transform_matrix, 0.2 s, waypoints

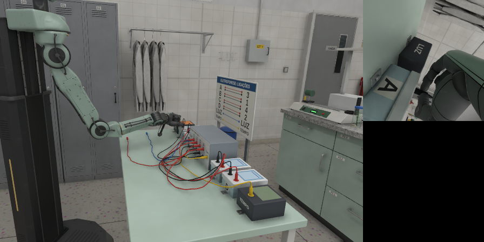R 585 561 87, 85 45 -29, -46 89 3, 0, tips 22 42 128, 26 67 132, 9 54 75, -13 52 67. Base. Camera 874 -1022 528, -18 95 -25, 98 20 3
matrix: -0.268 -0.461 0.846 0.585 -0.105 0.887 0.451 0.561 -0.958 0.032 -0.286 0.087; gripper: 0.000; thumb: 0.022 0.042 0.128; index: 0.026 0.067 0.132; middle: 0.009 0.054 0.075; ring: -0.013 0.052 0.067
base: 0.000 0.000 0.000

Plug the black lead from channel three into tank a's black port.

matrix: -0.267 -0.462 0.846 0.578 -0.107 0.887 0.450 0.557 -0.958 0.030 -0.286 0.090; gripper: 0.001; index: 0.026 0.067 0.131; middle: 0.008 0.054 0.075
